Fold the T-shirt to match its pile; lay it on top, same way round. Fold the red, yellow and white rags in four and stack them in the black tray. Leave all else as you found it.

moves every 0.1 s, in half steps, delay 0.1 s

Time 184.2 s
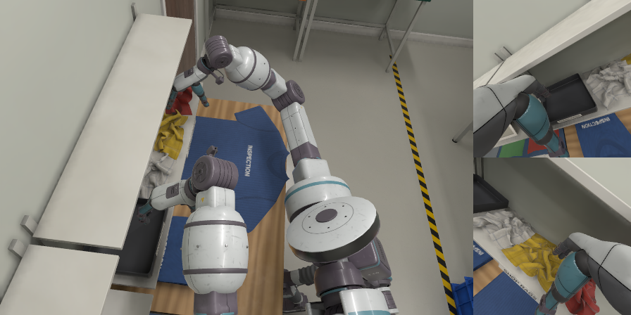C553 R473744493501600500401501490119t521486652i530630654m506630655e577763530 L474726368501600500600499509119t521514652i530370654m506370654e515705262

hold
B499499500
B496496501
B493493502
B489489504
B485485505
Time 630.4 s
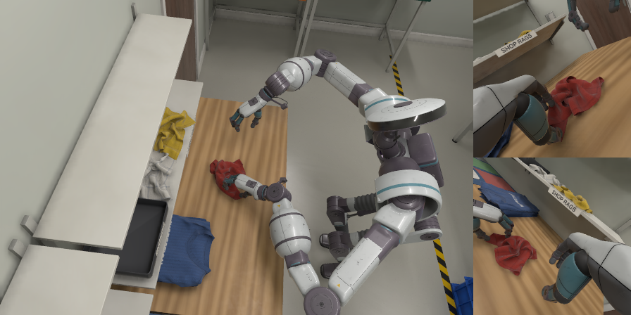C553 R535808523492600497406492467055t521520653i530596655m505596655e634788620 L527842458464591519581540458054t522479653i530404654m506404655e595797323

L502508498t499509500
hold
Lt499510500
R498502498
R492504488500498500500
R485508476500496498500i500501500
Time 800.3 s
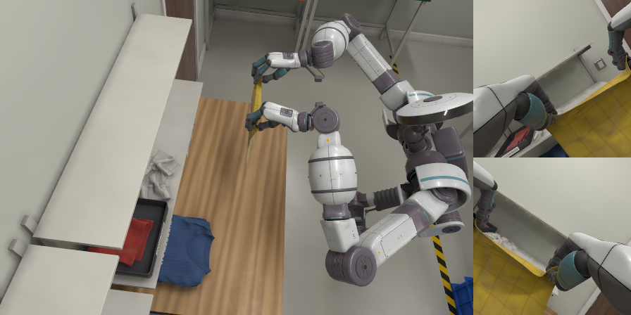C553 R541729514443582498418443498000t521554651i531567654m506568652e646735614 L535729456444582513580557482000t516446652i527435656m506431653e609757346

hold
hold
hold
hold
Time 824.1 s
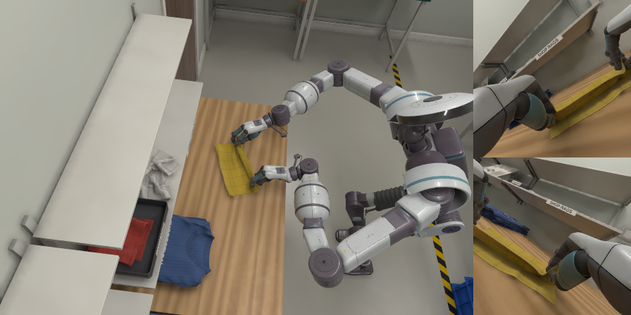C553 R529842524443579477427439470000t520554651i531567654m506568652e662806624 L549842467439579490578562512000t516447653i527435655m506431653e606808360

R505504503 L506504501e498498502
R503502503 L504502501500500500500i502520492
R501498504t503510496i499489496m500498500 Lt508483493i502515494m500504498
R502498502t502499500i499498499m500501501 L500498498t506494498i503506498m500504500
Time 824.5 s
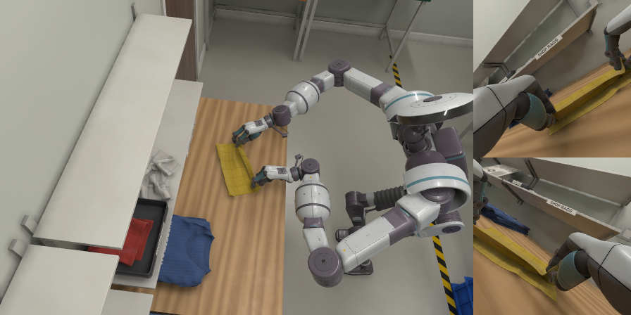C553 R530842524443579477427439470000t520554651i531567654m506568653e663806624 L551842468439579491578562512000t516448653i527435655m506431653e606808361

R502496502t501489502i499506500m500506502 Lt506506500i502495499m500499501
Rt502491502i499504500m500504501 L500496500t505503500i501495500m500502501
Rt502489502i499508500m500506501 L500496500t506506501i500491500m500497501
R502496500t500495501i500504500m500502500 L500496500i501496500m500499501
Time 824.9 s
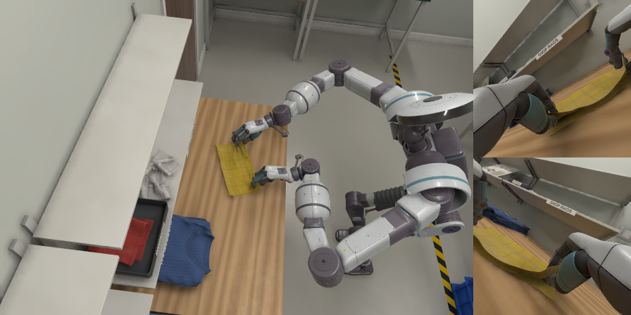C553 R530842525443579477427439470008t522544653i530572654m506573654e663806624 L551842468439579491578562512001t521452653i530430655m506432654e606808360

Rt500495500i500505500m500505500 L500496500t500505500i500496499m500495500
R500496500t500499500i500502500m500502500 L502496500t499501500i500500499m500498500
Rt500496500i500504500m500505500 Lt499504500i500497500m500495500
R500498500t500494500i500506500m500506500 L502498500t499506500i500494501m500493500
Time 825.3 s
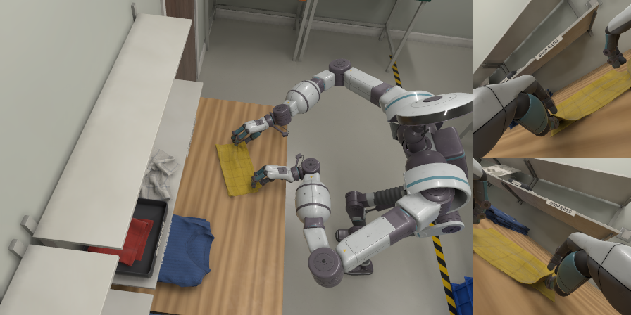C553 R530841525443579477427439470017t522540653i530577654m506577654e663805624 L551841467439579490578562512009t522457653i530427654m506427655e606808360

R502498500 Lt500510500i500491501m500491500
Li500493500m500493500
R504500501 L503500503
R510500502t500499500m500501500 L509500504t500499500i500500499m500501500
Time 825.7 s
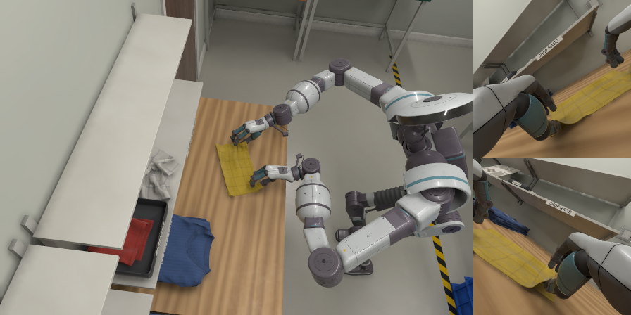C553 R531841525443579477427439470027t521534653i530582654m506582654e664805625 L551841468439579491578562512027t522466653i530419655m506418655e606808361

R517500506i500501500 L516500504t500501500i500499500m500499500
R521498507t500498500m500501500 L521500505
R525500506e520492513 L525500506t500502500i500498501m500497500
R529500509i500501500m500501500e524490513 L527500506
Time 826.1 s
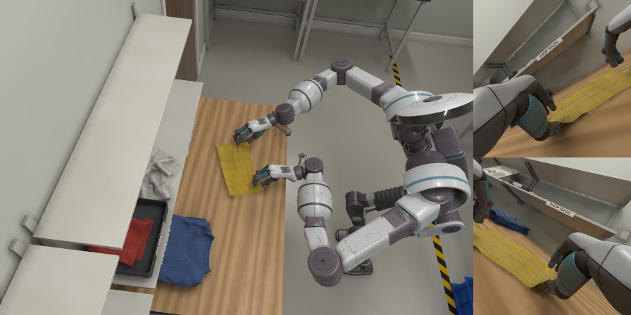C553 R535841526443579477427438470029t521533653i530583654m506583654e666805626 L555841469439579491578562512028t521466653i530418654m506418655e606809361

R529500509e526494512 L527500508t500501500i500498500
R529498507t500498500i500502500m500502500e524494512 L524498510t500501500
R529496507e522490511 L523496507t500502500i500498500m500499500
R528492504t500498500i500502500m500502500 L523492507500500498500i500499500
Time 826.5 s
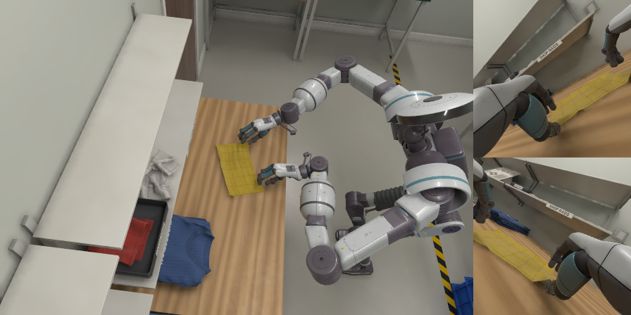C553 R542840528443579477427438470033t521531653i530585654m506585654e673803629 L561840471439579491578562512031t521468653i530416655m506416655e605811364

R527480506501502496500t500498500i500502500m500502500 L525478508501500494500t500503500i500497500m500497500e492492510
R527468506502502492500t500498500i500502500m500502500 L523468509502500492500t500501500i500499500m500499500e488486510
R522458503503502488500t500497500i500503500m500503500 L517458508500502490500t500504500i500496500m500496500e488480506
R516454500505504489500 L507456504501504488500t500501500i500499500m500499500e492478498
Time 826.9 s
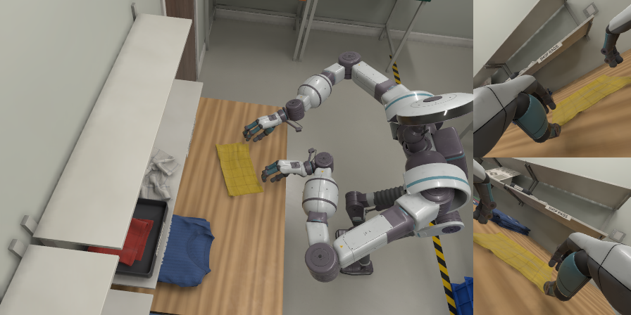C553 R547834529446582479424442471038t521529653i530587654m506587654e675796632 L566834472443582492581557512036t521470653i530414655m506414655e603808366

R513454495505506489500t500497500i500503500m500503500 L496452501501506488500t500504500i500496500m500496500e494472488
R510454494505508489500 L490452500501510488500t500501500i500499500m500499500e498468481
R507450489503510486500t500497500i500503500m500503500 L480450498501514488500t500504500i500496500m500496500e504462474
R505448487503512486500 L472450498501516488500t500501500i500499500m500499500e507464467
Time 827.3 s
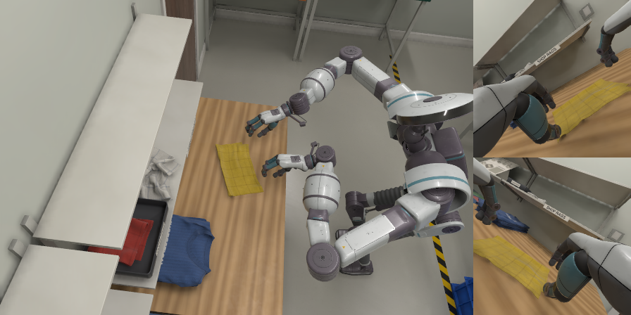C553 R550824528452587484417450474044t521526653i530590654m506590654e672789632 L564824473450587496587550506042t521473653i530410655m506410655e603801362

R504450484505514487500t501497500i500502500m500502500 L468452497501516486500t500504500i500497500m500497500e507462467
R502456484505514489500i500502500 L468456497501516488500t500501500i499500500m500499500e507462467
R499466487502510490500m500501500 L472464498502514490500t500503500i500498500m500498500
R498476491502508492500 L478474497501510494500
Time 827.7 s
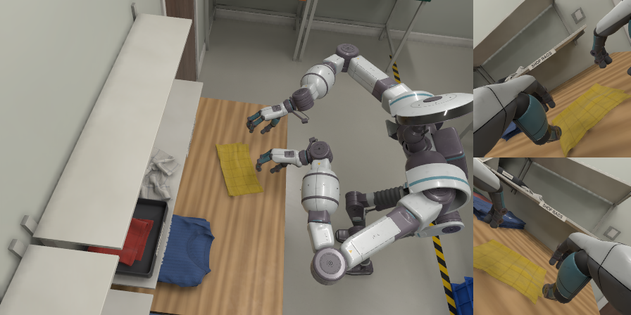C553 R551815525459591491411458481049t522524653i530593654m505592654e664785630 L558815472458591501591542496047t521475653i530408655m506408655e604794356

R499488496 L488488497
R500496498
hold
hold
R500500498500502500500 L494498501500504498500
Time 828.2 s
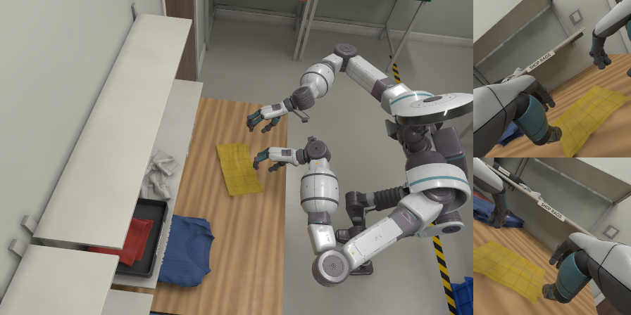C553 R551813525460591492410459482049t522523653i530593654m505593654e662784629 L556813472459591502591541494049t521477653i530407655m506407655e605793355

R501500496498504498500t500499500m500501500 L487498501501508496500t501501500i500499500m500499500
R501500494499508496500 L477500501503512497500
R501500494499512494500i500501500 L471502502503516495500
R502500490497514493500 L467502503502522492500t500501500
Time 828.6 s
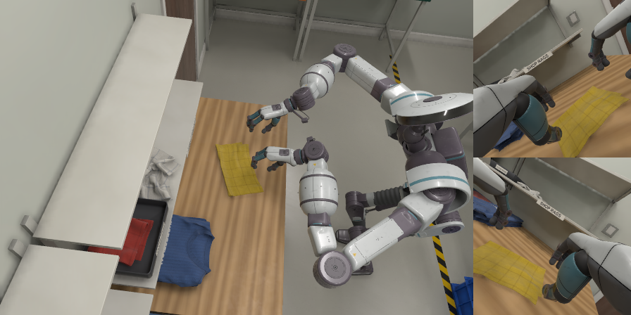C553 R551813524461592493409461486050t522523653i530593654m505593654e661785628 L554813473461592505591539489051t521477653i530406655m506407655e606792353

R501500488497516493500t500499500m500501500 L462500504502524492500i500499500m500499500e516488473
R501500488497516493500 L460500503502526492500e514482474
R501500488497516493500t500498500i500501500 L462500506502526492500t500501500
R499502487497518493500e466498480 L464500506504526493500
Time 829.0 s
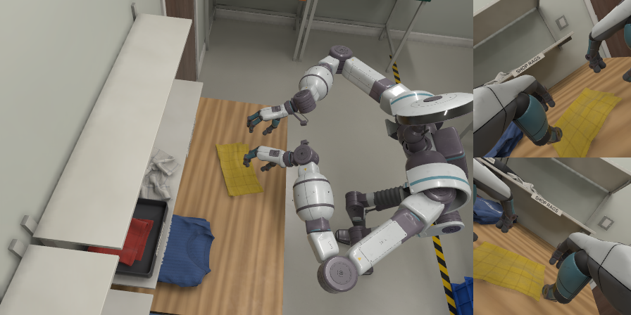C553 R551813522465594495406465497052t521522653i530594654m505594655e655785625 L546813474468594511590534474052t521478653i530406655m506406655e609790348

R499500487497518493500m500501500e464496478 L464500506504526493500t500501500i500499500m500499500
R499500487497518493500e463496475 L464502506502524492500t500501500
R499502485497520493500i500501500 L466504507502524492500
R497502487497520493500 L467502509501526494500t500501500
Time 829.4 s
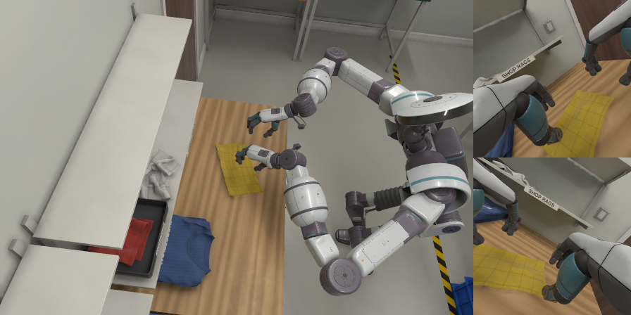C553 R552814519470595497405471512054t521521653i530595654m505595655e646785619 L538814476477596518585528456054t521479653i530405655m506405655e610787346

R497504485495518493500t500499500m500501500 L470502508501526494500t500501500i500499500m500499500
R497502485495520495500 L472502508502526492500
R497502485497520495500 L474502508500524492500
R496504483497520495500 L473504510499524494500
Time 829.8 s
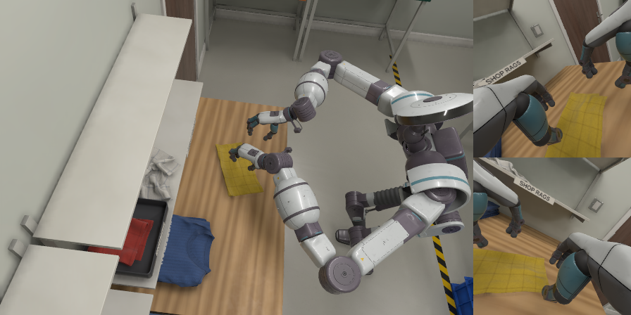C553 R551814516474597498407476527055t521520653i530596654m505596655e639787613 L532814477486597521576524440055t521480653i530404655m506404655e608785348

R494508482497522495500 L473506510499526494500e485492521
R492510482497522497500 L473510512499526494500e485496523
R492512480497522497500 L474510515499526494500e481500531
R490514479495524497500 L476514515497526493500
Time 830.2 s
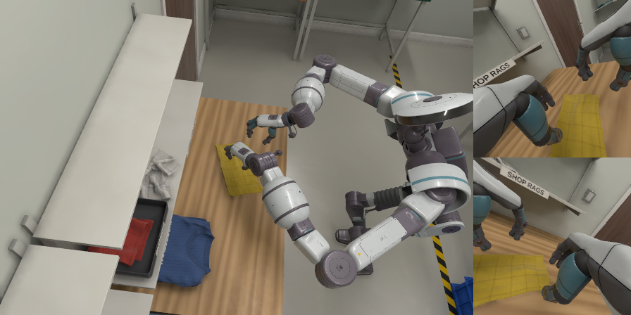C553 R550816512477597499412479542055t521520653i530596654m505596655e631789606 L527816480495597522565520426056t521480653i530404655m506404655e604784353

R488516481495524497500 L478514516497526495500
R488518479495524497500e464508459 L480518516497526495500
R488520479495524497500 L480518518497526495500
R488520479497524497500 L480520518497526495500
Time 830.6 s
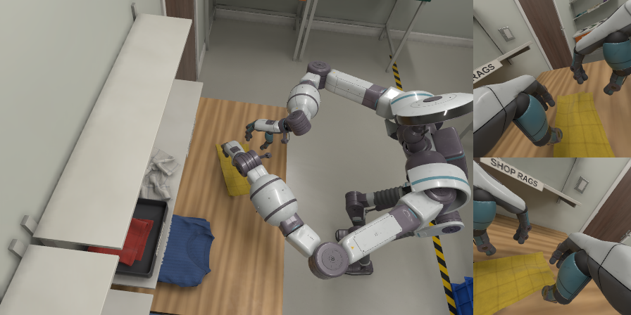C553 R548820508479598498421484559055t521520653i530596654m505596655e623792597 L522820483503598520549516414056t521480653i530404655m506404655e599787362

R488522481497524497500e469498462 L482520516497524495500
R488522481495522497500e471480467 L484522515495524497500
R490520481494522499500e474474472 L486522515495522497500
R491522484496522499500e476476472 L489522514497522497500
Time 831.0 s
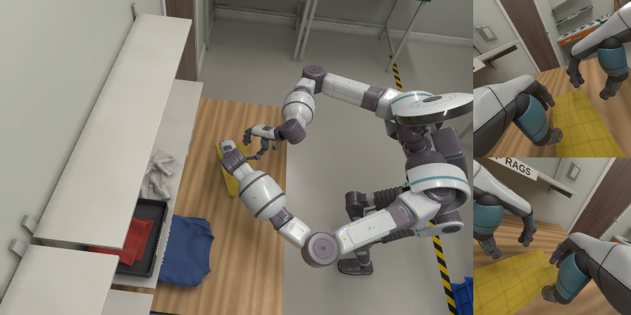C553 R545824504481598498432488572055t521520653i530596654m505596655e617789590 L519824487510598516533512406056t521480653i530404655m506404655e595790373

R491522486497520497500e477474472 L489522512497520497500
R490524488497518497500e479476475 L490526510497520497500
R492526488496518499500e481480475 L491528512497518497500
R492530490496518499500e482478478 L492530510496518499500
